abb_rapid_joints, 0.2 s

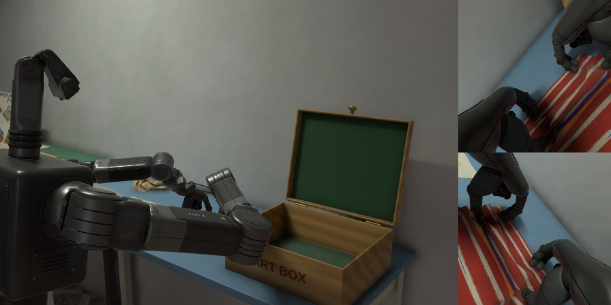R joints 80 28 -72 85 50 -66 36, 628 -75 14, 0 0 -100, 93 36 0, 39, tips 15 20 124, 24 73 125, 6 74 125, -10 41 64, -22 39 59. L joints 82 26 -74 81 52 -63 35, 643 75 14, 0 0 -100, -93 36 0, 39, tips 15 -19 124, 24 -73 125, 6 -73 125, -10 -41 64, -21 -40 58. Torso joints 173. Base. Camera -420 -942 615, 75 62 -25, 63 -77 -1
T_ROB_R: MoveAbsJ [79.5,27.6,-72.0,85.4,49.9,-65.6,36.4], vmax, fine, tool0;
T_ROB_R: g_MoveTo 38.7;
T_ROB_R: Set_thumb [14.6,19.7,124.0];
T_ROB_R: Set_index [23.6,73.0,125.1];
T_ROB_R: Set_middle [6.2,73.7,124.9];
T_ROB_R: Set_ring [-10.0,40.6,63.5];
T_ROB_R: Set_little [-21.7,39.4,59.4];
T_ROB_L: MoveAbsJ [81.7,26.4,-74.2,81.1,52.4,-63.1,34.8], vmax, fine, tool0;
T_ROB_L: g_MoveTo 38.7;
T_ROB_L: Set_thumb [14.9,-19.5,124.2];
T_ROB_L: Set_index [23.6,-73.0,125.0];
T_ROB_L: Set_middle [6.1,-73.3,124.8];
T_ROB_L: Set_ring [-9.7,-40.5,64.5];
T_ROB_L: Set_little [-21.3,-39.7,58.3];
Set_torso [173.3];
Set_base [0.0,0.0,0.0];

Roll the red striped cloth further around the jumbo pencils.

T_ROB_R: MoveAbsJ [79.3,27.7,-72.0,85.2,50.2,-65.5,36.1], vmax, fine, tool0;
T_ROB_R: g_MoveTo 44.1;
T_ROB_R: Set_thumb [15.1,19.6,124.4];
T_ROB_R: Set_index [24.1,75.4,125.6];
T_ROB_R: Set_middle [6.3,75.1,125.3];
T_ROB_R: Set_ring [-10.0,40.7,64.8];
T_ROB_R: Set_little [-21.4,39.5,59.6];
T_ROB_L: MoveAbsJ [81.5,26.1,-74.4,80.6,52.5,-63.2,34.6], vmax, fine, tool0;
T_ROB_L: g_MoveTo 43.5;
T_ROB_L: Set_thumb [14.9,-20.0,124.0];
T_ROB_L: Set_index [24.0,-75.1,125.3];
T_ROB_L: Set_middle [6.1,-74.7,125.2];
T_ROB_L: Set_ring [-9.7,-40.6,66.2];
T_ROB_L: Set_little [-21.0,-39.7,58.8];
